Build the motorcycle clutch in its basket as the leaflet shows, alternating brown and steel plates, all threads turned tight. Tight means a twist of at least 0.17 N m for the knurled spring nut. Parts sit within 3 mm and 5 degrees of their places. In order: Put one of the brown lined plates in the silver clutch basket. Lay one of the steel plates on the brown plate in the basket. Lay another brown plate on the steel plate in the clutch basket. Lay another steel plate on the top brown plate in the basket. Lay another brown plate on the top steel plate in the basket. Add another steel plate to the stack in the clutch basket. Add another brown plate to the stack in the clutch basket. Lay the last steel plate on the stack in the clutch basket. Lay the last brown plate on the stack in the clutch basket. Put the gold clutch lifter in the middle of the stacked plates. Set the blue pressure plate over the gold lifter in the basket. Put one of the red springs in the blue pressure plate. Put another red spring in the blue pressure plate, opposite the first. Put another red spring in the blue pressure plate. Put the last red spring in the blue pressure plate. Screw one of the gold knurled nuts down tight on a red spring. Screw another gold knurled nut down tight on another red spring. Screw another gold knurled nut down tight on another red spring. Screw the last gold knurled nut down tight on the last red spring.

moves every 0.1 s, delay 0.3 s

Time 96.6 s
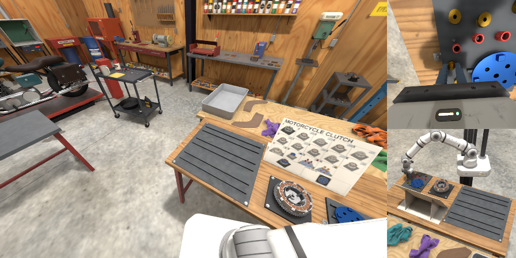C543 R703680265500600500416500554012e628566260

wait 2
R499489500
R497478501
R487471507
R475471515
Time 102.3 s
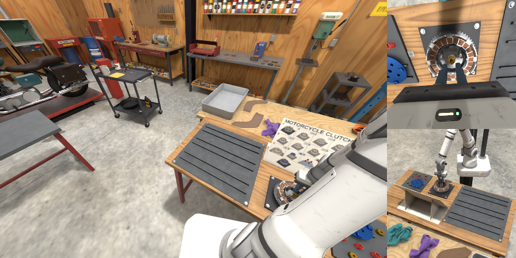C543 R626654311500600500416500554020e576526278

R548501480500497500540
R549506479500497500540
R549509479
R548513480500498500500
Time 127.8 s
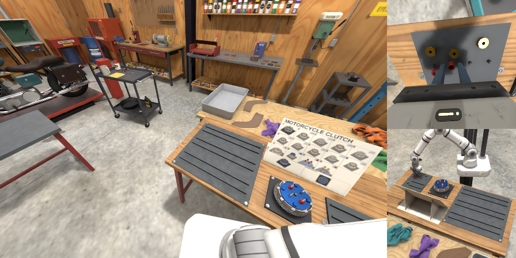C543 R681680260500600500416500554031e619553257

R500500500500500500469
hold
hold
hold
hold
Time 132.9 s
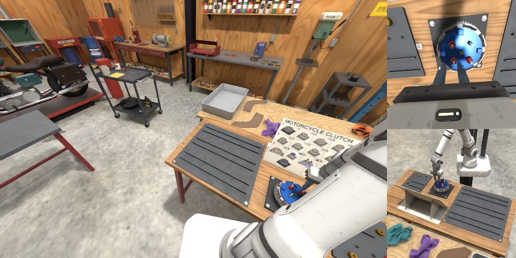C543 R635652311500600500416500554031e580527276

R539507463
R539510464
R538514464
R538516464
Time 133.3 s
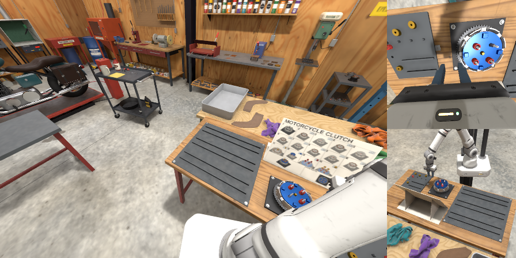C543 R653652294500600501416499554031e590531271

R538517465
R538518465
R537519465
R536519465
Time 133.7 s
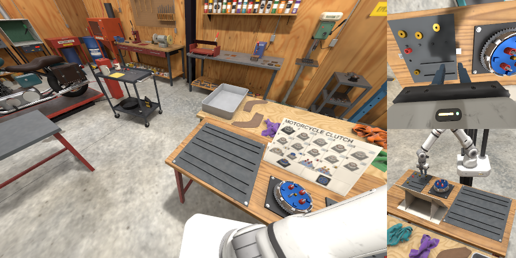C543 R667658281499600501416499554031e602538266

R535518466
R533516469
R527512476
R518509483
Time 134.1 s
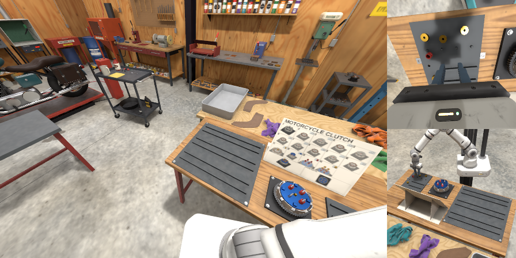C543 R683666266499600501416499554031e614548259

R509504491
hold
hold
hold
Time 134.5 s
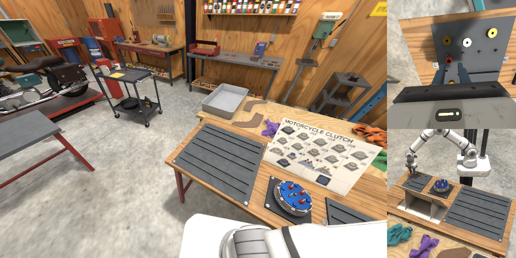C543 R693671257500600500416500554031e620555255

R500507501
R501514501
R501518501
R500517501
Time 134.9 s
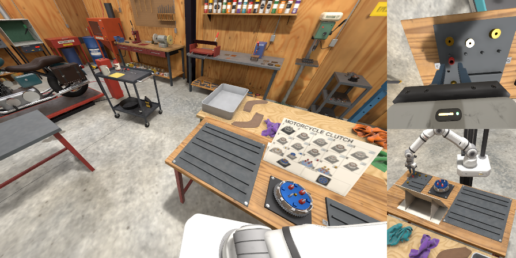C543 R693671257500600500416500554031e621555256

R499515501
R500513500
R500507500
hold
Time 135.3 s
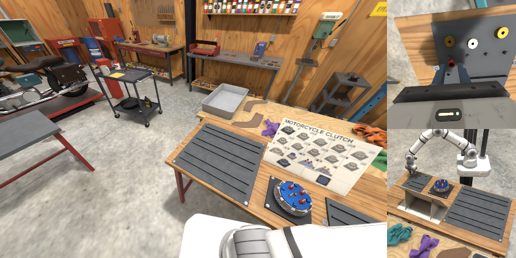C543 R693678257500600500416500554031e624559256

R500500500
hold
R500500500500500500469
hold
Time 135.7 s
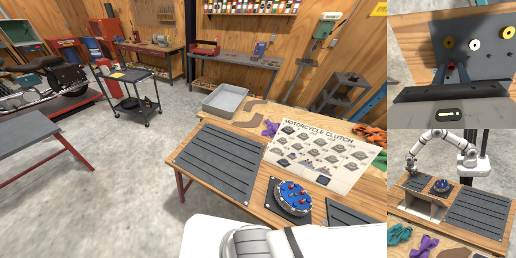C543 R693680257500600500416500554031e624560256

hold
hold
hold
hold
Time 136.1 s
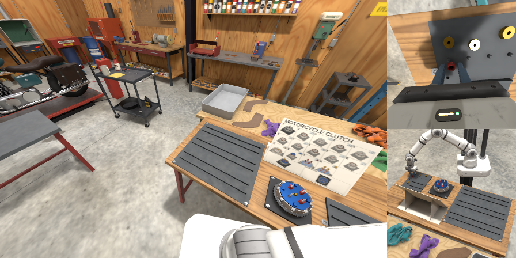C543 R693680257500600500416500554020e624560256

hold
hold
R500490500
R497479502
R487471509
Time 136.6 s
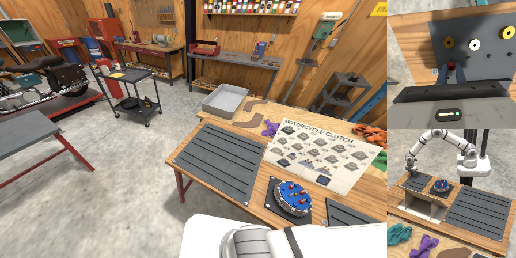C543 R693681257500600500416500554018e624560256

R475471517
R464475525
R458480529
R455483530
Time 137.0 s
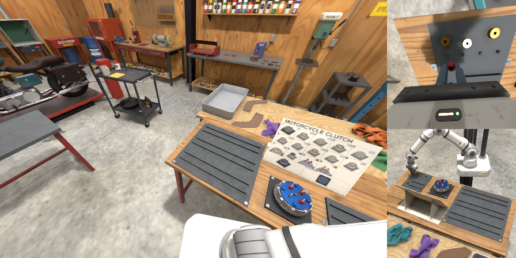C543 R688670261500600500416500554018e618551258

R455483530
R455482531
R455482531
R455483531
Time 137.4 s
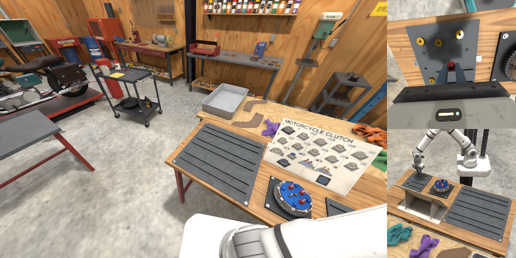C543 R670663273501600500416501554018e604539264

R456484530
R455486531
R454488532
R454492532
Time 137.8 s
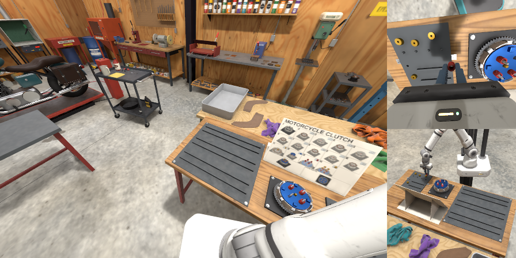C543 R649655288501600500416501554018e589530268

R454495532
R455499531
R458501530
R467502524
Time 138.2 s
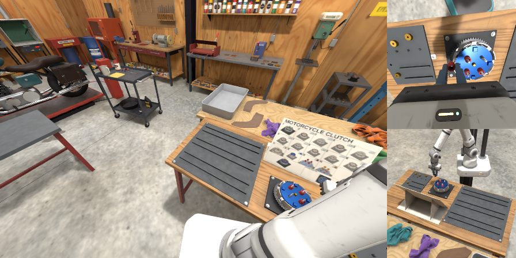C543 R629652301500600500416500554018e576524272

R477501517
R488501508
hold
hold
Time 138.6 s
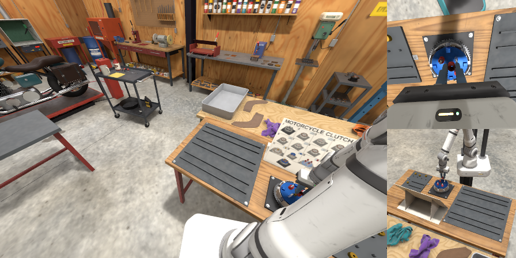C543 R617652309500600500416500554018e569523274

hold
R500508501
R500516501
R500522501
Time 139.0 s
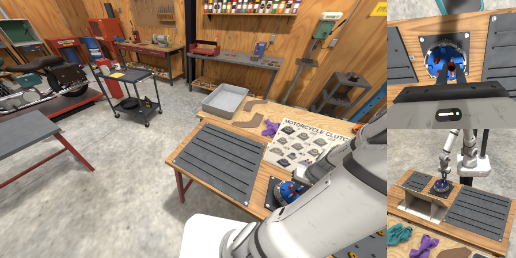C543 R616653310500600500416500554018e568523274

R500522500
R500519500
R500515500500500500510
R500508500500500500509
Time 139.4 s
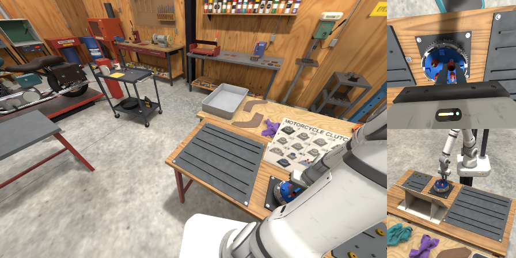C543 R616662310500600500416500554018e574525279

hold
hold
hold
hold
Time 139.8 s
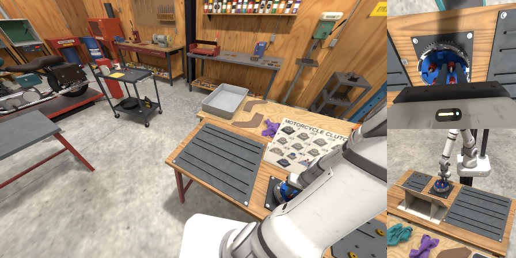C543 R616665310500600500416500554027e577527281

R500490500
R501480500
R503470497
R507467491500500500508
R517476480
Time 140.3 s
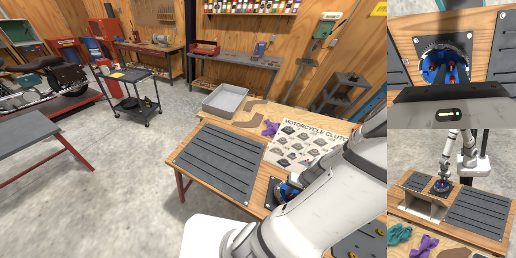C543 R616661310500600500416500554027e574525279

R526489469
R532499463499500500500
R533504461
R533508460
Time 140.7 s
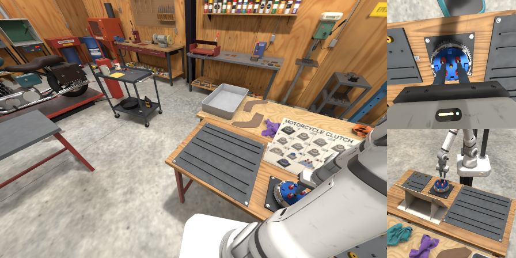C543 R623651302500600500416500554027e570523271

R533512461
R533517462
R532521463
R531523464
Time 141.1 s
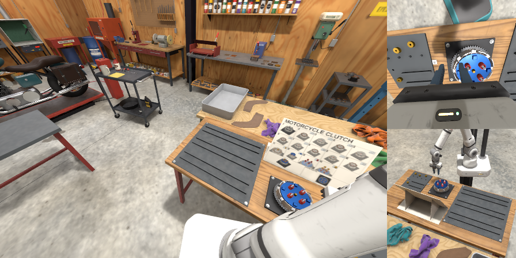C543 R636654286500600500416500554035e579525267

R530524464
R528524466
R526522469
R521517476
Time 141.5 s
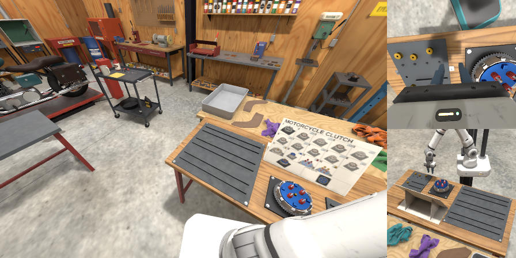C543 R649663271500600500416500554035e593531262

R515511483
R507506491
hold
R500500500
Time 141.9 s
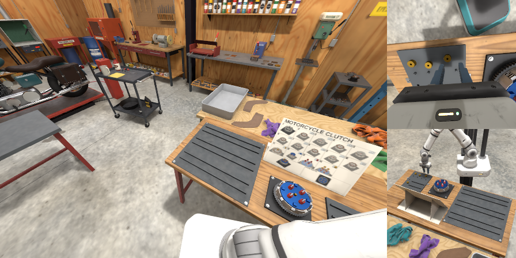C543 R658670260500600500416500554035e603538258

hold
R500501500
R500508500
R500515500
R500520499
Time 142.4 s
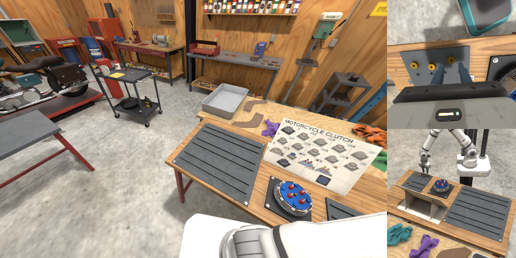C543 R659671259500600499416501554035e603538257

R500521499
R500518499501500500500
R500515500
R500509500
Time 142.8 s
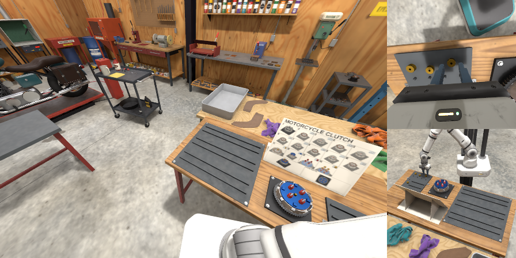C543 R659678259500600499416500554035e608542257

hold
hold
hold
hold
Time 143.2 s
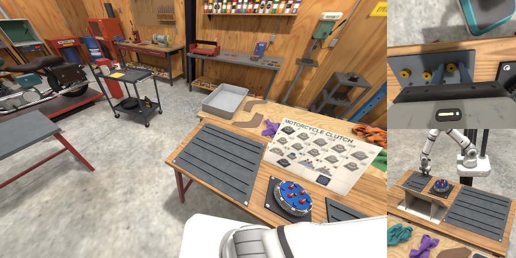C543 R659683259500600500416500554035e611545257

R499499500500500500465
hold
R500500500
hold
hold
